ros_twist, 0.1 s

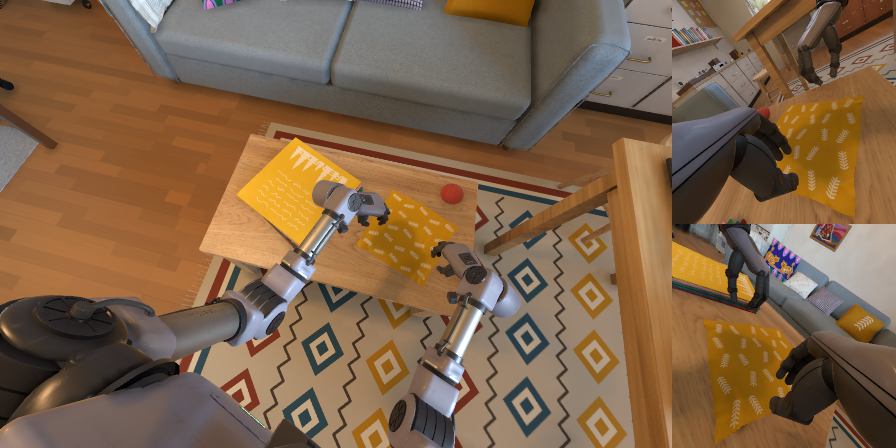R 538 -112 511, 4 16 -99, 71 69 14, 25, tips 15 27 124, 22 67 126, 5 67 125, -13 67 122, -32 68 110. L 538 113 509, 4 -16 -99, -71 69 -14, 26, tips 15 -26 124, 22 -67 125, 5 -67 125, -13 -67 122, -32 -68 110. Base. Camera 206 31 1319, 30 20 -93, 56 -83 0

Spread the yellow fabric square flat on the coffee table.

right_twist: {linear: {x: 0.017, y: 0.001, z: -0.001}, angular: {x: 0.00, y: 0.00, z: -0.09}}
right_gripper: {position: 0.025}
right_thumb: {thumb_x: 0.000, thumb_y: 0.000, thumb_z: 0.000}
right_index: {index_x: 0.000, index_y: 0.000, index_z: 0.000}
right_middle: {middle_x: 0.000, middle_y: 0.000, middle_z: 0.000}
right_ring: {ring_x: 0.000, ring_y: 0.000, ring_z: 0.000}
right_little: {little_x: 0.000, little_y: 0.000, little_z: 0.000}
left_twist: {linear: {x: 0.021, y: -0.002, z: -0.002}, angular: {x: 0.02, y: -0.01, z: 0.07}}
left_gripper: {position: 0.026}
left_thumb: {thumb_x: 0.000, thumb_y: 0.000, thumb_z: 0.000}
left_index: {index_x: 0.000, index_y: 0.000, index_z: 0.000}
left_middle: {middle_x: 0.000, middle_y: 0.000, middle_z: 0.000}
left_ring: {ring_x: 0.000, ring_y: 0.000, ring_z: 0.000}
left_little: {little_x: 0.000, little_y: 0.000, little_z: 0.000}
cmd_vel: {linear: {x: 0.000, y: 0.000}, angular: {z: 0.00}}
